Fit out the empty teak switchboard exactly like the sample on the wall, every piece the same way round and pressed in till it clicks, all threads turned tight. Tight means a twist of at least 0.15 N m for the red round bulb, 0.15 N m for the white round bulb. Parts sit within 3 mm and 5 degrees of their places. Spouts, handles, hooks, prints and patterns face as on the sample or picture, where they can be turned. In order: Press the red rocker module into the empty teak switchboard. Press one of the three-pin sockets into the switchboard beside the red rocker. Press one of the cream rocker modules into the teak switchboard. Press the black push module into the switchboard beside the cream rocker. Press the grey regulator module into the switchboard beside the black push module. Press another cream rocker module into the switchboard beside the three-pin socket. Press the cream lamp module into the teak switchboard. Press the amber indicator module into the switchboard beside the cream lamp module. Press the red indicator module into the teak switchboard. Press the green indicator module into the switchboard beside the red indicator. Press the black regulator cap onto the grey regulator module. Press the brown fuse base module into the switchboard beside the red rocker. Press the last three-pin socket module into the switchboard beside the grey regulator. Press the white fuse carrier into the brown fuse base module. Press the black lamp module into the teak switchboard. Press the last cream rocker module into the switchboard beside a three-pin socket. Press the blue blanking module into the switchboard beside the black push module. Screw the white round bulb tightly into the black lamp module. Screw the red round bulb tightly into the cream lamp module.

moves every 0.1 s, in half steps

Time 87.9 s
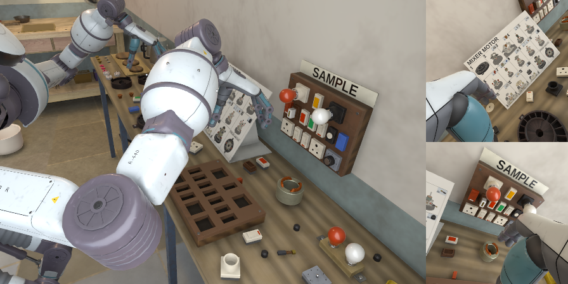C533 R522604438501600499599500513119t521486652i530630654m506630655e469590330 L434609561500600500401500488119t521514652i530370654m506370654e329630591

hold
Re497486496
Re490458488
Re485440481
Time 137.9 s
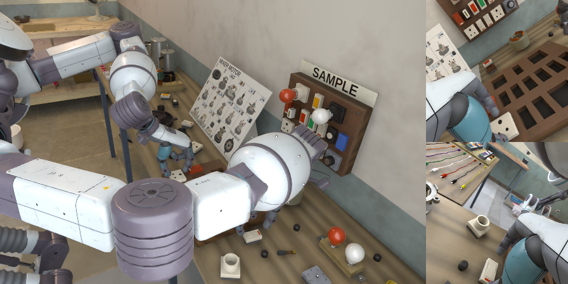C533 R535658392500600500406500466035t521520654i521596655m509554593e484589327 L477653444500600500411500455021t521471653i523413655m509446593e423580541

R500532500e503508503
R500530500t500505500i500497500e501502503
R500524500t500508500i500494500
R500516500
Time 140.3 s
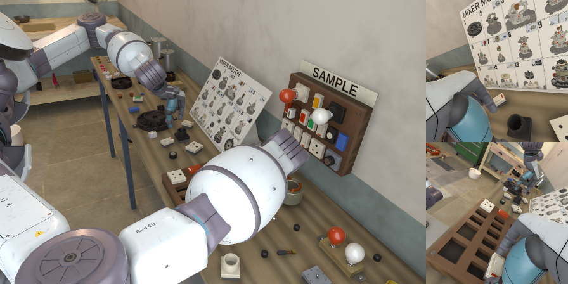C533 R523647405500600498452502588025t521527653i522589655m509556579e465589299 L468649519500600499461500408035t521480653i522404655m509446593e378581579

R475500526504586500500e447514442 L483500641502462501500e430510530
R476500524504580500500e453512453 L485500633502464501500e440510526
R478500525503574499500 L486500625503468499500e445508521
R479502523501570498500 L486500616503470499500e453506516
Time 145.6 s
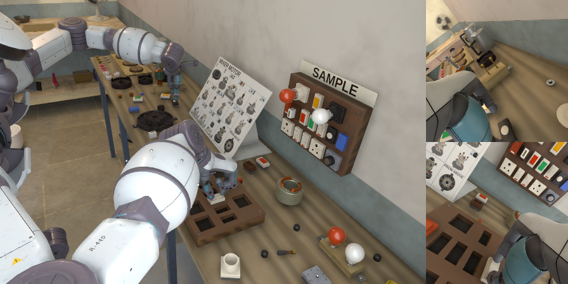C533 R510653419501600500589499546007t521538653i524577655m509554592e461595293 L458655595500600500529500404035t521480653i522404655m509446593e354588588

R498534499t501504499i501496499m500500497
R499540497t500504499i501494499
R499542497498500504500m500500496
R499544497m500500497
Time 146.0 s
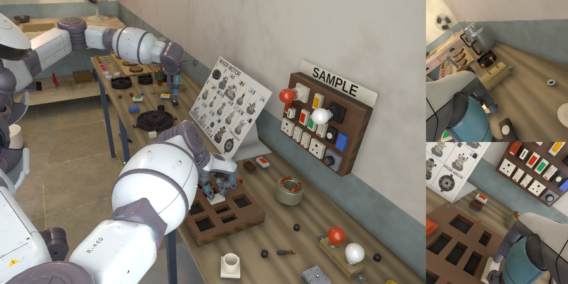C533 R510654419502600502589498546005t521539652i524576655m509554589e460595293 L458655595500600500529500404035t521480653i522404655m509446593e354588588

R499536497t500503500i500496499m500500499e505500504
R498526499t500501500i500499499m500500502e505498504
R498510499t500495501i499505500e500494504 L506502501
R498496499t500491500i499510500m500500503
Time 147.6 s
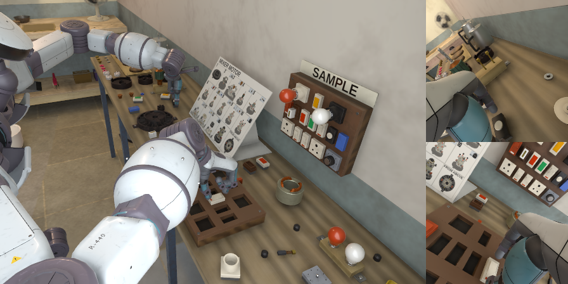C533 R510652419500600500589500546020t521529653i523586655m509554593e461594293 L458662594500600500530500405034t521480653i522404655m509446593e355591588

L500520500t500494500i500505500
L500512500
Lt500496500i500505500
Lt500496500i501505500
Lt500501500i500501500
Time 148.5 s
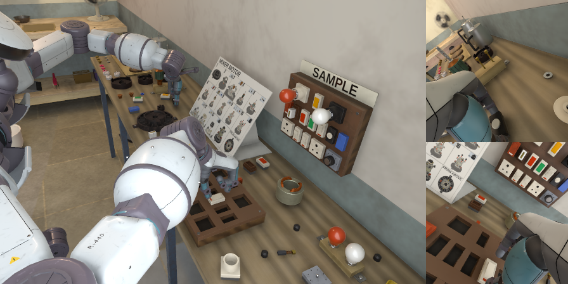C533 R510651419500600500589500546025t521526653i522590655m509554593e460593293 L458663594500600500530500405024t522473653i522411654m509447590e355591588

R536490463 L505426483500504500500t501486498i502514498m500500496e502466496
R559498441 L513412456500510500500t501486497m500500496e507468494
R577498425500502500500 L523418423500516500500m500500496
R589502413 L533450392499522502500m500500496
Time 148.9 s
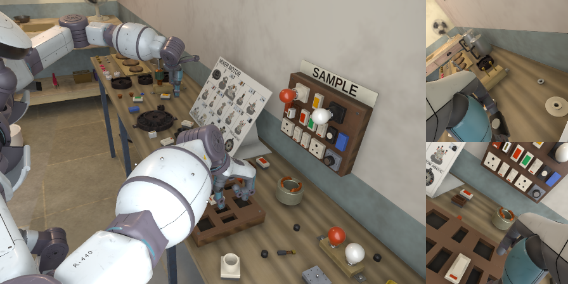C533 R523649406500600500589500546034t521520653i522596655m509554593e455595288 L462646583501600500523500403023t522472653i522411655m509446585e357585587

R595502409 L539478373499528502500e549478483
R596502407 L543496364499530502500m500500496e562466475
R595498409501502498500 L542498361500530500500e564454469
R594498406 L542498361500530500500e570460465
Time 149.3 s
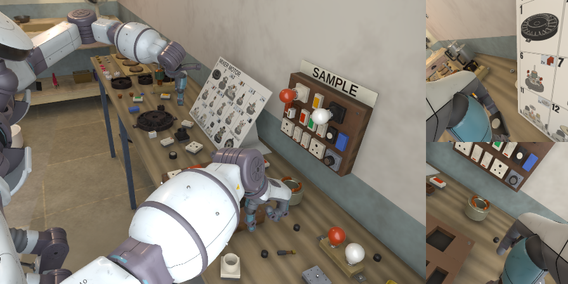C533 R540650390499600500589501545034t521520653i522596655m509554593e450598284 L469645559500600501504501400023t522472653i522411655m509446581e368579583

R594498406 L541498363498530499500m500499498e574474463
R593500410499502497500 L543500364497530501500e576486462
R592502412 L541502363497530501500e578490458
R582506423 L542500361498530499500e581488451
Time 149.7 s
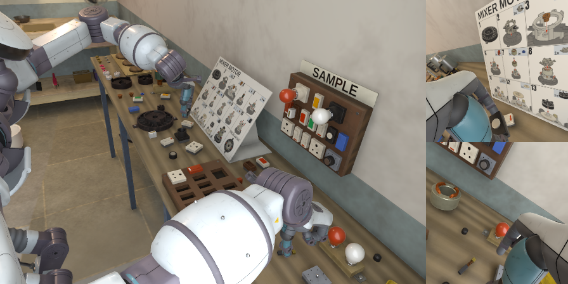C533 R562649369499600500590501545034t521520653i522596655m509554593e450598283 L479644528500600501481501402024t522472653i522411655m509445579e384574574

R568514436 L540500360498532499500e581490446
R544522456 L542502361498532499500e579496445
R524524476 L541498363498530499500e580496439
R509520491 L541500363500530500500e579496435
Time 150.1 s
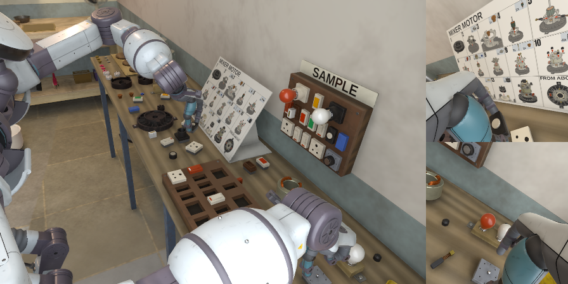C533 R570654361500600500589500545034t521520653i522596655m509554593e452598285 L487644499500600500460500408024t522472653i522411655m509445579e401573563

L541500363500530500500e578494428
L541500363498530499500e575498424
R497502501500502500500 L539500362498530499500e569498423
R499500502 L541498363498530499500e566500420
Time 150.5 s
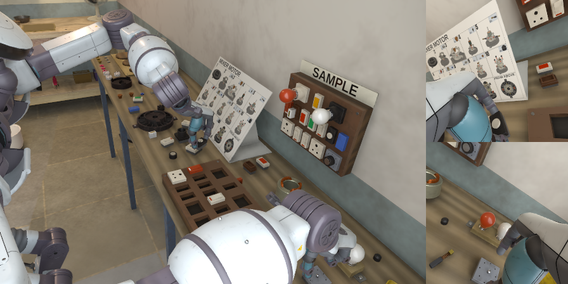C533 R570654361500600500590500544034t521520653i522596655m509554593e452598285 L495644471500600501441500419024t522472653i522411655m509445579e417572547

L541500363498532499500e563504417
L542498361498532499500e560498410
L541500363498530499500e556502409
L541500363499530497500
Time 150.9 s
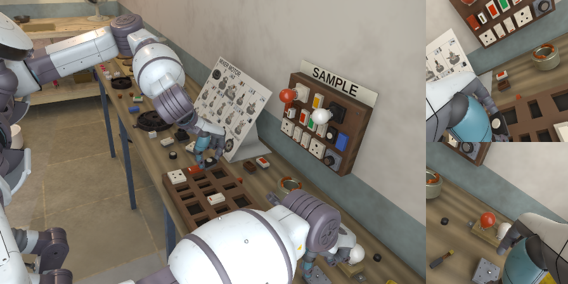C533 R570654361500600500590500544034t521520653i522596655m509554593e452598285 L504644443499600500425500433024t522472653i522411655m509445579e429572528

L541500363499530497500e551528409
Re502500501 L541500369498530499500e549546415
L538502379498526499500
L531516406499520497500e531554439
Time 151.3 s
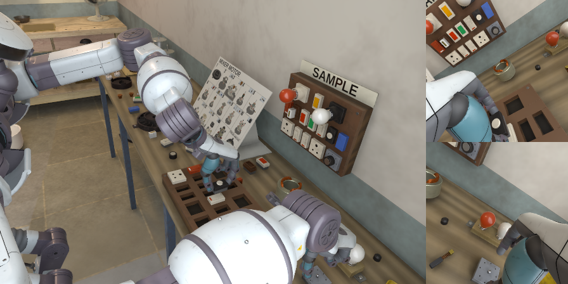C533 R570654361500600500590500544034t521520653i522596655m509554593e452598285 L511645417499600500414499449024t522472653i522411655m509445579e439578510

L520530436499514497500e523564462
Re499498497 L509540469498508499500
L506538492
L503520499
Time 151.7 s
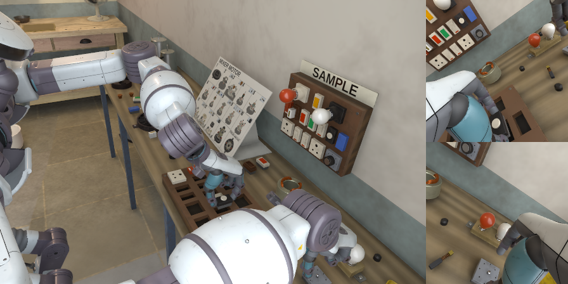C533 R570654361500600500590500544034t521520653i522596655m509554593e452598285 L513652411499600500411499454024t522472653i522411655m509445579e443587503

R498502499 L497514501
hold
hold
hold
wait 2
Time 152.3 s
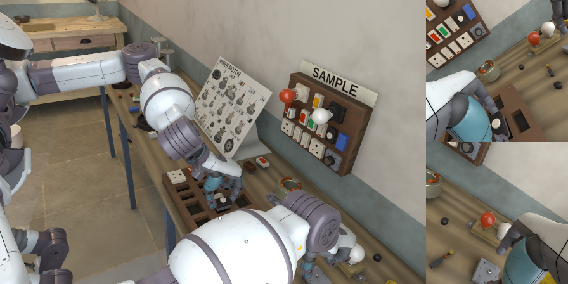C533 R570654361500600500590500544034t521520653i522596655m509554593e452598285 L513652411500600500411500454024t522472653i522411655m509445579e443588504

R500498500 L499500502
hold
hold
hold
L500502500501500498500
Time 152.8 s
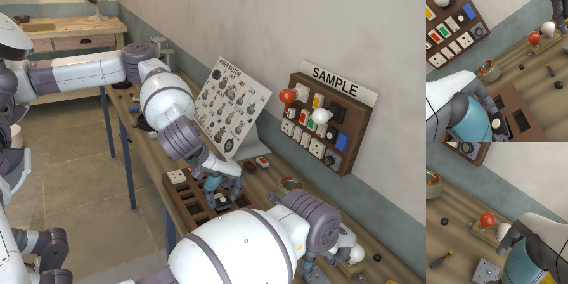C533 R570654361500600500590500544034t521520653i522596655m509554593e452598285 L513652411500600500411500454024t522472653i522411655m509445579e443588504

L501506498502500496500
L501508498e503518499
L498510499503500499500e503526497
L500514500e503532499
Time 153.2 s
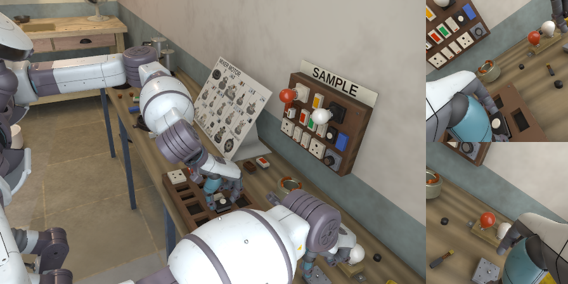C533 R570654361500600500590500544034t521520653i522596655m509554593e452598285 L513654411501600501411502454024t522472653i522411655m509445579e443591504

L500514500e502532501
R498502499 L500514500
L500512500t501490498i501511498m500499500
Lt500497500i500503500
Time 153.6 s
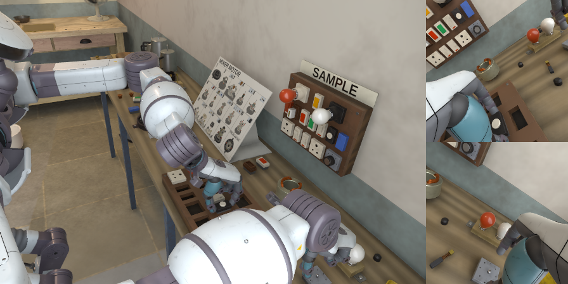C533 R570654361500600500590500544034t521520653i522596655m509554593e452598285 L513657411501600501411502454025t522473653i522411655m509445579e443596504

Lt499500500i500499500m500501500
Lt500501500m500501500
Li500499500
Lt500501500
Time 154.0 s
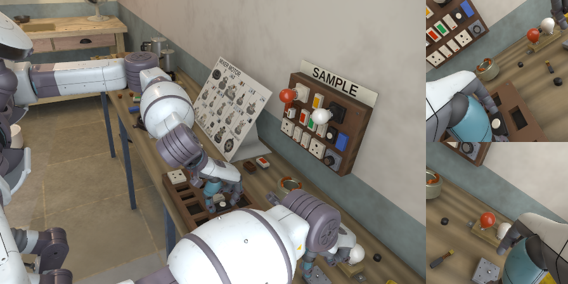C533 R570654361500600500590500544034t521520653i522596655m509554593e452598285 L513657411501600501411502454026t521474653i522409655m509446579e443596504

Lt500503500i500497500
Lt500505500i499496500
Lt500505500
Lt500505500i500499500
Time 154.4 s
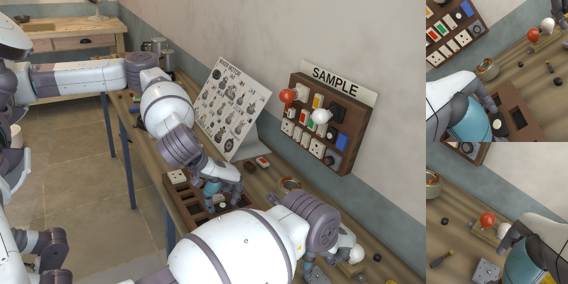C533 R570654361500600500590500544034t521520653i522596655m509554593e452598285 L513657411501600501411502454032t521478653i521405655m509446579e443596504

hold
L500500500
L500496500
L500486500t501502500
L500474500t501500500m500500504
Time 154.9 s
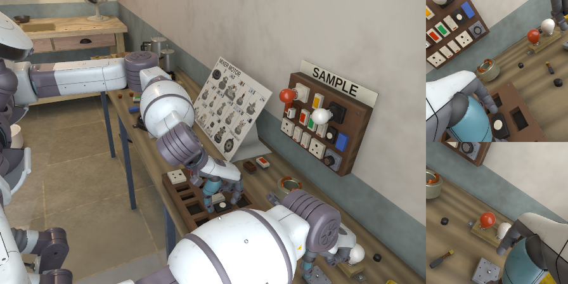C533 R570654361500600500590500544034t521520653i522596655m509554593e452598285 L513656411501600501411502454034t521480653i522405655m509446579e443596504

L500474500t500499500m500500507
L500482500i500503500m500500513
L499492502t499495501i500507500
L501498503497498501500t500492501i501510500
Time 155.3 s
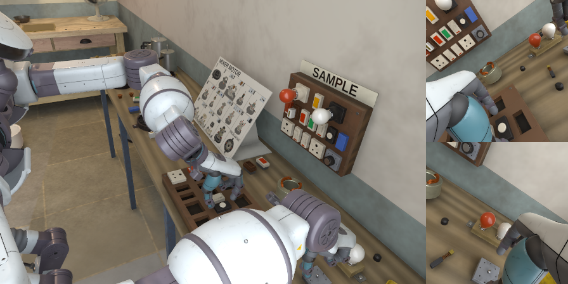C533 R570654361500600500590500544034t521520653i522596655m509554593e452598285 L513652411501600501411502454029t521477653i522409655m509446591e443594504

L501500503t500489500i501511500
L501500503497500503500t500488500i501511500
Lt500489500i501507500
Lt500494500
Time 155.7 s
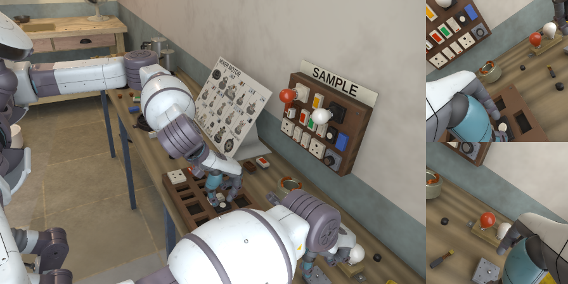C533 R570654361500600500590500544034t521520653i522596655m509554593e452598285 L513652411500600499411500453012t521466654i523421655m509446592e443595505

L500502500t500498499i501506499
L500506500t500499500i500502500
L500514500
L500520500t500495499i500504499m500500499
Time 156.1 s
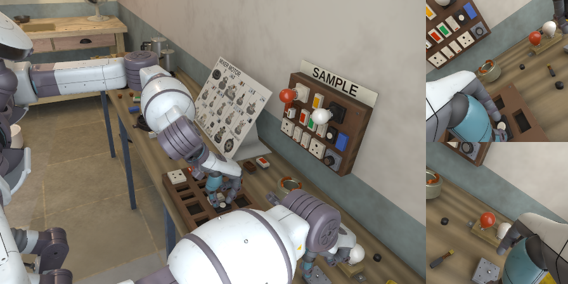C533 R570654361500600500590500544034t521520653i522596655m509554593e452598285 L513653411500600500411500453008t522463653i524424655m509446592e443595505

L500524500t500499500i500500499m500500501
L500530500t500497500i500499500e502506496
L501536498i500501500e502510496
L501540498t501492498i501506499m500500498
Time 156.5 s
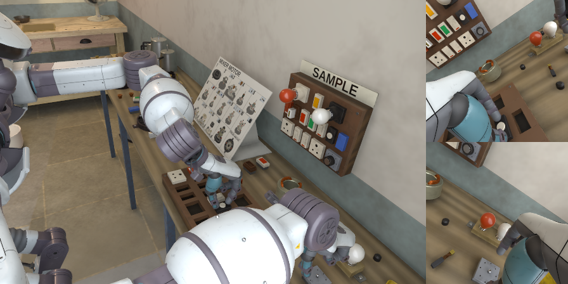C533 R569653361500600500590500544034t521520653i522596655m509554593e452598285 L513654412502600500412502453008t521464654i524425654m509446593e443595505

L501544498t501490497i501506499m500501496
Lm500500497
L501534498t501492498i501504500
L501522498t501496499i500499501m500500502
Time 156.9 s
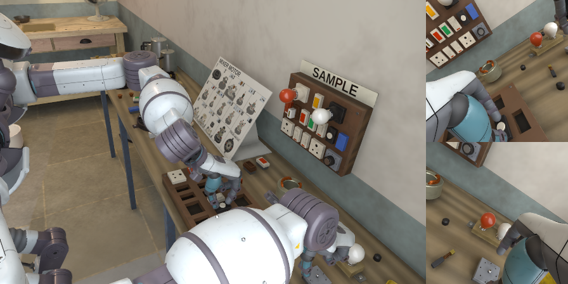C533 R569653361500600500590500544034t521520653i522596655m509554593e452598285 L513654412503600500412502453008t521464654i524425654m509446590e443596505

L501508498t500502500i499492501m500500503
L501494498t500507500i498487501
L501492498t500508499i498486500
L500494500501500503500t500505500i498490500
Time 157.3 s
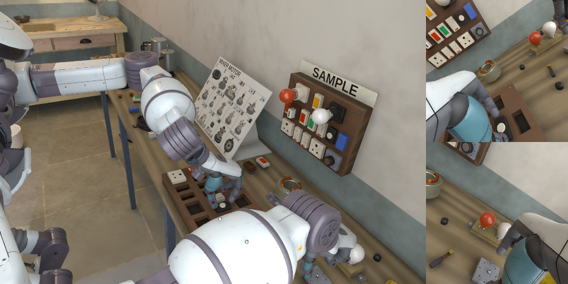C533 R570654361500600500590500544034t521520653i522596655m509554593e452598285 L514653411500600500412500453020t521470653i522413655m509446593e443595505

Li500498500
Li500501500
hold
R500508500 Li500502500
R500514500500498500500
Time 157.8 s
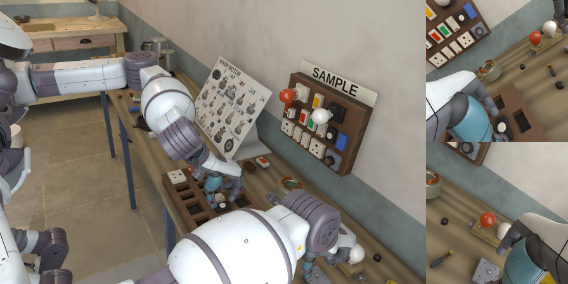C533 R570654361500600500590500544034t521520653i522596655m509554593e452598285 L513653411500600500412500453021t521471654i522413655m509446593e443595505

R500524500
R502530501
R500536500
R500534500t500504500i500498500
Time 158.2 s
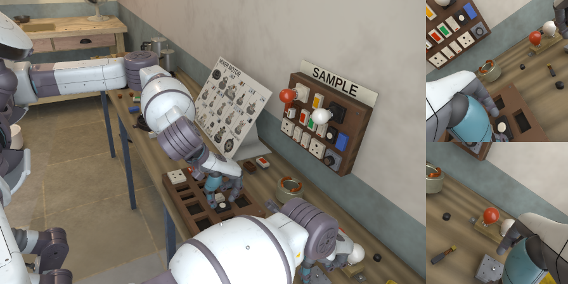C533 R570660361500600500590500545034t521520653i522596655m509554593e452599285 L513653411500600500412500453021t521471654i522414655m509446593e443595505

R500528500t500507500i500495500
R500518500i500495500
R500510500t500505500i500494500
Rt500504500i501494500
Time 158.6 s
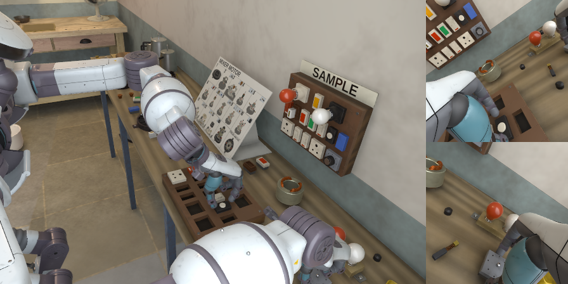C533 R570664361500600500590500545026t521526653i522592655m509554593e452599285 L513653411500600500412500453021t521471654i522414655m509446593e443595505

Rt500501500i500497500
Rt501507499i501492499m500500498
Rt501512497i502488497m500499496
Rt501514497i502486497
Rt501515497i502485497m500500496
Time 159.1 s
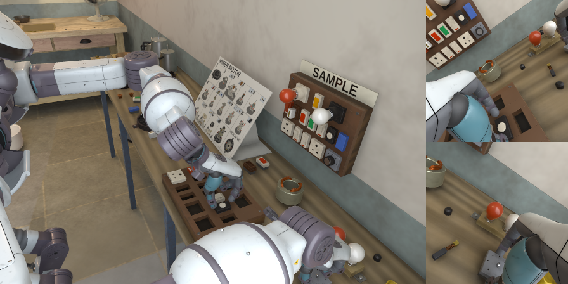C533 R570664361500600500590500545023t521528653i522589655m509553589e452599285 L513653411500600500412500453021t521471654i522414655m509446593e443595505

R500502500m500500496
Rm500500496
Rm500500496
hold
